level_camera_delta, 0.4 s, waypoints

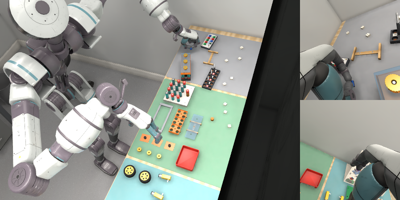R -182 1149 641, 0 100 0, 84 0 -54, 119, tips 21 -14 152, 30 130 154, 6 130 155. L 67 1501 1436, -1 100 -1, -98 -1 -20, 0, tips 24 -47 134, 27 -68 136, 9 -55 80. Base. Camera 1558, -11 82 57, 99 14 0

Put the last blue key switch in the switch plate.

R501500500500500500500i500500500m500500500 L574489534499542500500t501496498i501503498m500500504 B500500500
